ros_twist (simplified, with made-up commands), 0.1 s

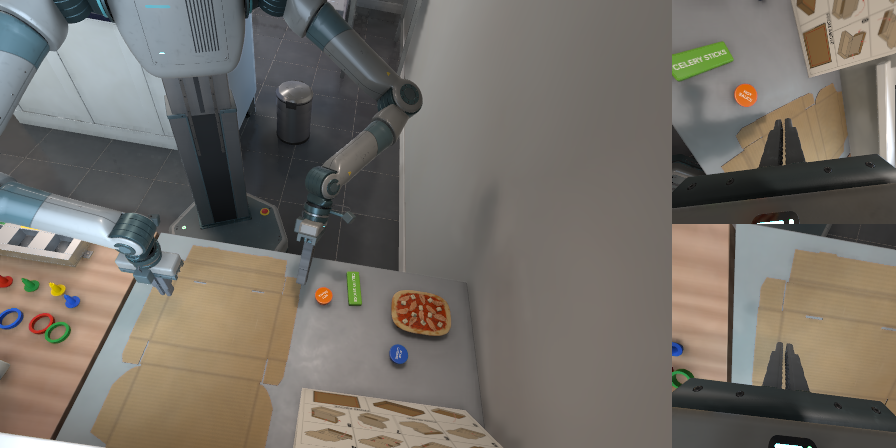R 565 -186 862, 0 0 -100, 44 90 0, 6. L 662 154 923, 53 -33 -78, 62 -47 62, 5. Base. Camera 1060 -5 1757, -52 29 -80, 34 93 12

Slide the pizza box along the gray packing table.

right_twist: {linear: {x: 0.000, y: -0.005, z: -0.008}, angular: {x: 0.00, y: 0.00, z: 0.00}}
right_gripper: {position: 0.000}
left_twist: {linear: {x: 0.083, y: -0.164, z: -0.114}, angular: {x: -0.21, y: -0.10, z: 0.29}}
left_gripper: {position: 0.000}
cmd_vel: {linear: {x: 0.000, y: 0.000}, angular: {z: 0.00}}
